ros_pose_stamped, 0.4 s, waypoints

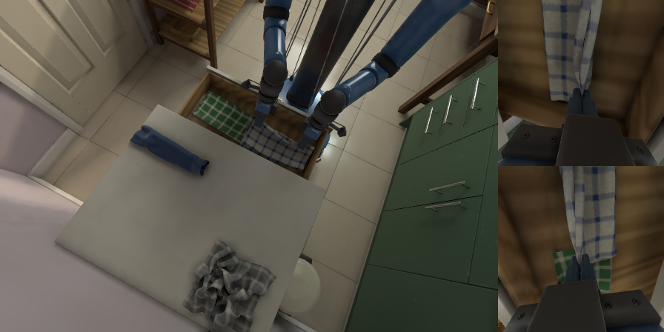R 418 -96 729, 28 2 -96, 96 9 28, 6. L 417 94 723, 27 -2 -96, -96 8 -27, 6. Base. Camera 845 3 1521, -30 -6 -95, -45 89 8
right_pose: {position: {x: 0.4183, y: -0.0961, z: 0.7289}, orientation: {x: 0.667, y: 0.731, z: 0.104, w: 0.097}}
right_gripper: {position: 0.0063}
left_pose: {position: {x: 0.4171, y: 0.0941, z: 0.7228}, orientation: {x: -0.672, y: 0.728, z: -0.099, w: 0.096}}
left_gripper: {position: 0.0058}
base: {forward: 0.0000, left: 0.0000, turn_left: 0.000}

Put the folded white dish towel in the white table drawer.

right_pose: {position: {x: 0.4187, y: -0.0962, z: 0.7292}, orientation: {x: 0.667, y: 0.731, z: 0.104, w: 0.097}}
right_gripper: {position: 0.0075}
left_pose: {position: {x: 0.4174, y: 0.0941, z: 0.7230}, orientation: {x: -0.672, y: 0.728, z: -0.099, w: 0.096}}
left_gripper: {position: 0.0000}
base: {forward: 0.0000, left: 0.0001, turn_left: 0.000}
